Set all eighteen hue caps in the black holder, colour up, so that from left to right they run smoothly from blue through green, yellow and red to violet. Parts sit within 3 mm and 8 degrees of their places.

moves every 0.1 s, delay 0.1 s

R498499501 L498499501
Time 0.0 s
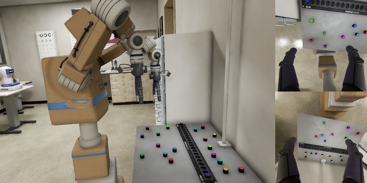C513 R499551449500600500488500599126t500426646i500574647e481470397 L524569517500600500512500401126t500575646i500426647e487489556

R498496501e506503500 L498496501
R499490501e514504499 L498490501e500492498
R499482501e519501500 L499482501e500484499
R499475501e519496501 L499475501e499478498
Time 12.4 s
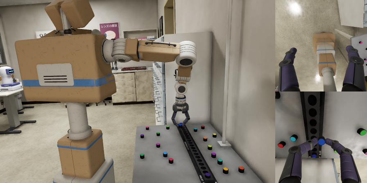C513 R559615516500599511400500502015t500485646i500517646e554509466 L430548590500600500596500471126t500575646i500426647e380467570

R512505537503500499500
R508509525
R503510510e497507516
R500509503501500500500e498504511
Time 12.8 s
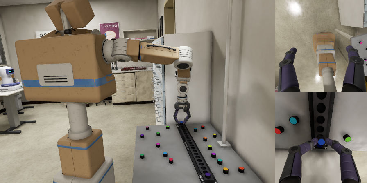C513 R564619531500599513400500502015t500485646i500517646e553514478 L430548590500600500596500471126t500575646i500426647e380467570

R499505500
R499501499
hold
hold
hold
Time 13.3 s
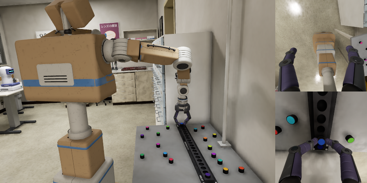C513 R564621531500599514400500502015t500485646i500517646e553515481 L430548590500600500596500471126t500575646i500426647e380467570

hold
R499498498
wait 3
R499500500
R500501500
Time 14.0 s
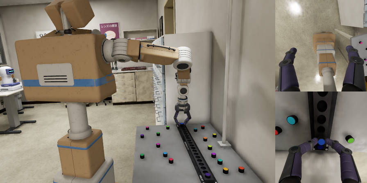C513 R564621531500599514400500502015t500485646i500517646e553514480 L430548590500600500596500471126t500575646i500426647e380467570

R500501499
R499501498
R498502500496500500500
R498502501493500500500
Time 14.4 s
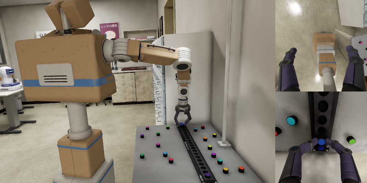C513 R565622530500599514400500502015t500485646i500517646e553515481 L430548590500600500596500471126t500575646i500426647e380467570

R499501502
hold
hold
hold
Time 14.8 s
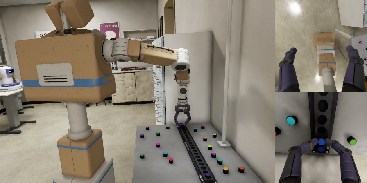C513 R565623531500600508400500503015t500485646i500517646e552516486 L430548590500600500596500471126t500575646i500426647e380467570

R499498499
hold
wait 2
Rt500508497i500486495
Rt500503499i500494498
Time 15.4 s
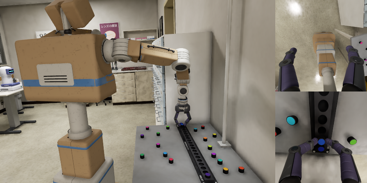C513 R565623531500600508400500502015t500485646i500517646e552516486 L430548590500600500596500471126t500575646i500426647e380467570

Rt500499500i500501500
Rt500498500i500503500
Rt500496500i500505500
Rt500493500i500507500
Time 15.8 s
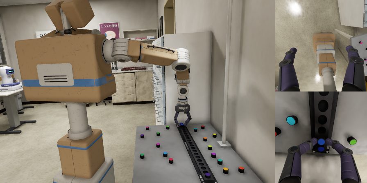C513 R565623531500600508400500502020t500482646i500519646e552516486 L430548590500600500596500471126t500575646i500426647e380467570

hold
Ri500503500
hold
R497490498
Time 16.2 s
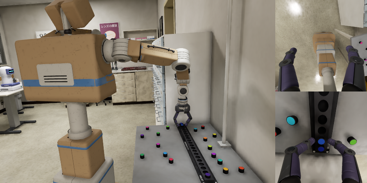C513 R565623531500600508400500502032t500476646i500524646e552516486 L430548590500600500596500471126t500575646i500426647e380467570

R496480495
R489477481499500500500
R481483464498500500500
R475490452
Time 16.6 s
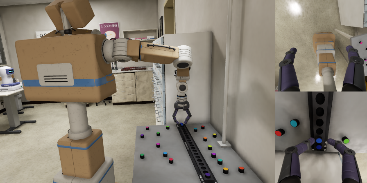C513 R562616526500600507400500502032t500476646i500524646e553513481 L430548590500600500596500471126t500575646i500426647e380467570

R474496449499500500500
R474498449498500500500
R474499449
R473499448498500501500
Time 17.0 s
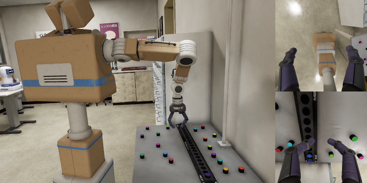C513 R552615506501600505400501503032t500476646i500524646e554508464 L430548589500600500596500471126t500575646i500426647e380467570

R473499448
R474498449
R474498449499500500500
R474499449498500500500e492487476
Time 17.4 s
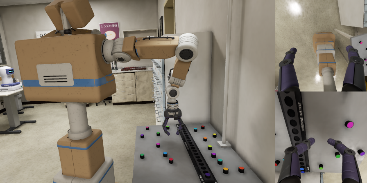C513 R541615484500600504400500503032t500476646i500524646e551501451 L430548589500600500596500471126t500575646i500426647e380467570

R474499449e491488479
R474500450499500501500e491489481
R476501452e496490493
R481505462499500500500e502497504
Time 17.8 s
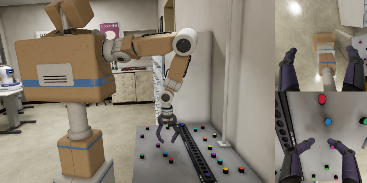C513 R530616464500600501400500503032t500476646i500524646e547496442 L430548589500600500596500471126t500575646i500426647e380468570

R487509476e506508513
R493509489
R498503496500500500500
hold
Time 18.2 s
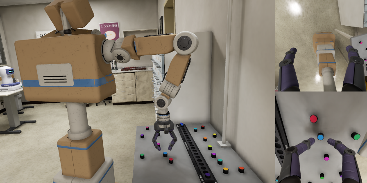C513 R526619455500600500400500503032t500476646i500524646e549497445 L430548590500600500596500472126t500575646i500426647e380468570

hold
hold
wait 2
R498500500
hold
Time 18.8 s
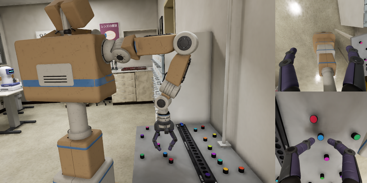C513 R526619455500600500400500503032t500476646i500524646e549497445 L430548589500600500596500471126t500575646i500426647e380468570

hold
hold
R500506499
R501513500
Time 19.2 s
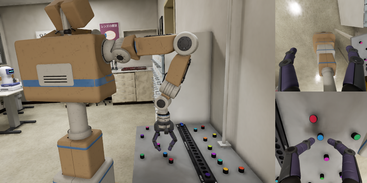C513 R526619455500600500400500503032t500476646i500524646e549497445 L430548589500600500596500471126t500575646i500426647e380468570

R501514500
R499511499
R498506499
hold
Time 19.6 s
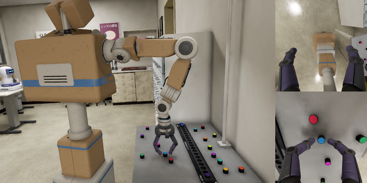C513 R526625455500600500400500503032t500476646i500524646e550503449 L430548590500600500596500471126t500575646i500426647e380468570

hold
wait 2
Rt500505500i500495500
hold
Rt500505500
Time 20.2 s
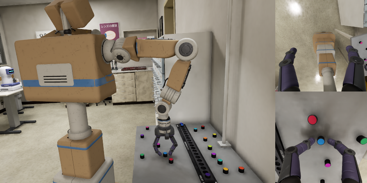C513 R526625455500600500400500503030t500477646i500524646e551504450 L430548589500600500596500471126t500575646i500426647e380468570

Rt500505500i500495500
Rt500505500
Rt500505500i500495500
Rt500502499i500497499
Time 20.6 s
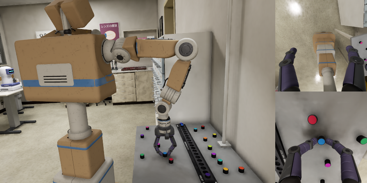C513 R526625455500600500400500503019t500483646i500518647e551504450 L430548589500600500596500471126t500575646i500426647e380468570

Rt500505498i500491497
Rt500509496i500485494
Rt500510496i500484494
R499497499t500511496i500484494
